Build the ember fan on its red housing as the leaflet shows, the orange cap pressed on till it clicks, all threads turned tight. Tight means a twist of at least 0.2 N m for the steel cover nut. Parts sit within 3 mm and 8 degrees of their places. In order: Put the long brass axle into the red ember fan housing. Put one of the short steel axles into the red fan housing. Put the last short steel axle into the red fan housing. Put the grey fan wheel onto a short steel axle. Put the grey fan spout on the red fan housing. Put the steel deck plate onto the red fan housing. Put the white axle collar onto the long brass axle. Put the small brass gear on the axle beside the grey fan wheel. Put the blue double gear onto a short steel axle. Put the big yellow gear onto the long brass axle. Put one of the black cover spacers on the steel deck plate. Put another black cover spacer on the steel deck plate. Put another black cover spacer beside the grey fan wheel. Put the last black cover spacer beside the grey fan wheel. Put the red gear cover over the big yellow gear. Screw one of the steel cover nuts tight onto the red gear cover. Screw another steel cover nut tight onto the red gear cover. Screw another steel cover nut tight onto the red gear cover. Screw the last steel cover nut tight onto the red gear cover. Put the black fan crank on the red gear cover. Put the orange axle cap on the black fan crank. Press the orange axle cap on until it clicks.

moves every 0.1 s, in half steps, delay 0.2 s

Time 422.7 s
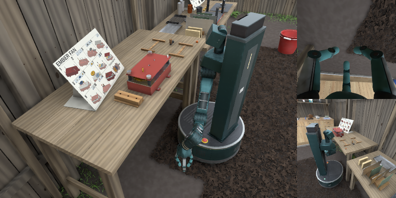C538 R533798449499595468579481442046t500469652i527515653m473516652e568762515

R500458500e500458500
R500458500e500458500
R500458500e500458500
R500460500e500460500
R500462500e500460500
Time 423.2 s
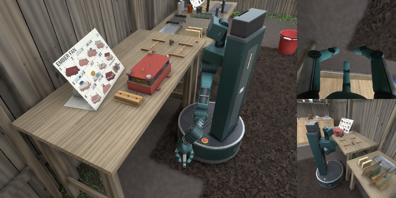C538 R533787449499595469580481442046t500469652i527515653m473516652e568751515

R500460500e500460500
R500458500e500460500
R500458500e500460500
R500460500e500460500
R500460500e500460500
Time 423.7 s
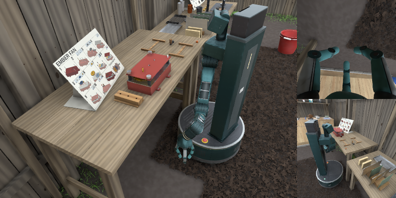C538 R533776449499595469580481442046t500469652i527515653m473516652e568740515

R500460500e500460500
R500460500e500460500
R500460500e500460500
R500460500e500460500
R500460500e500460500
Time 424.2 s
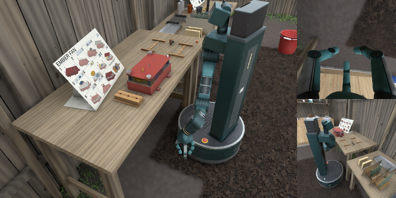C538 R533766448499595469580481442046t500469652i527515653m473516652e568729515

R500460500e500460500
R500460500e500460500
R500460500e500460502
R500460500e500460502
R500462502e500460502
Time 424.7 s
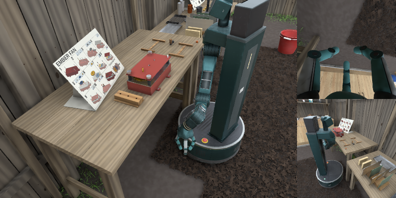C538 R533755448499595469580481442046t500469652i527515653m473516652e568718515

R500458502e500458500
R500456500e500456500
R500454500e500456500
R500456500e500456500
R500458500e500456500
